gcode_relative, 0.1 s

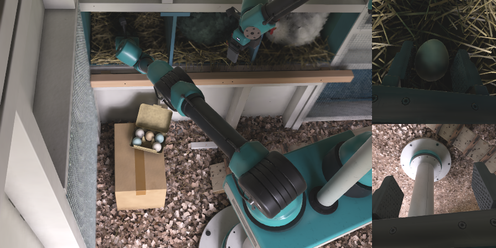R 530 0 900, 0 0 -100, 34 -94 0, 94. L 970 277 622, 85 -25 -46, -30 -95 -4, 52. Camera -242 655 1929, 46 -29 -84, -40 -91 9

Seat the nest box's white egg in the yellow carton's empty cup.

T2 G91 G1 X0.0 Y-0.1 Z0.0 A0.0 B0.0 C0.0 S48.2
